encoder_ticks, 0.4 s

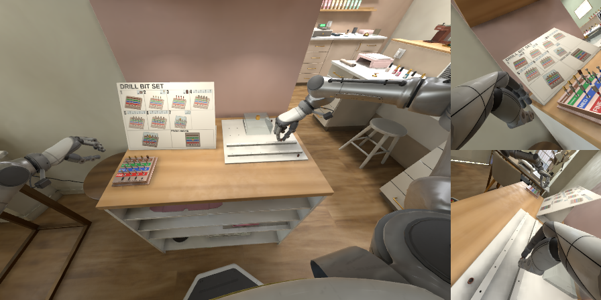R joints 72 85 -79 98 132 -57 -67, 584 -401 65, 0 0 -100, 18 98 0, 0, tips 17 40 134, 18 61 135, 7 47 75, -11 44 66. L joints 13 56 -3 108 81 -40 -20, 669 380 77, 47 -33 -82, -67 47 -57, 15, tips 16 -35 134, 24 -66 136, 6 -66 135, -11 -67 131. Torso joints 639. Base. Head -14 45. Camera 134 -20 520, 68 -17 -71, -24 -97 0
2868,3017,1147,3159,3555,1399,1290,0,17,40,134,18,61,135,7,47,75,-11,44,66,2199,2685,2016,3282,2970,1593,1821,15,16,-35,134,24,-66,136,6,-66,135,-11,-67,131,639,0,0,2048,1889,2560

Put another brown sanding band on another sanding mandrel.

2949,2987,1098,3280,3463,1512,1520,0,17,44,133,18,56,134,7,47,75,-11,44,67,2199,2685,2016,3282,2970,1593,1823,14,16,-35,135,24,-66,136,6,-66,136,-11,-68,131,638,0,0,2048,1890,2559
